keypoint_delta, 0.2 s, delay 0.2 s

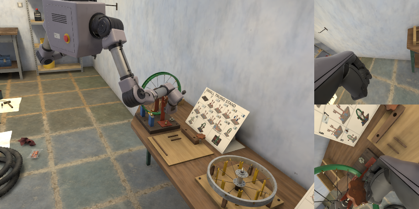R 113 678 1451, -38 20 90, 32 95 -7, 0, tips 21 44 80, 21 53 126, 5 43 74, -11 40 66, -27 38 59. L -476 509 1905, 0 100 0, -28 0 -96, 0, tips 21 -44 81, 20 -47 125, 5 -44 74, -11 -40 66, -27 -38 60. Base. Camera 871, 3 42 90, 100 -6 0

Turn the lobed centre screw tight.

R508503485498496500501505499t500500500i500496499m500500500r500500500l500500500 L501500500501499501501499501t500500500i500499500m500500500r500500500l500501500 B500500500
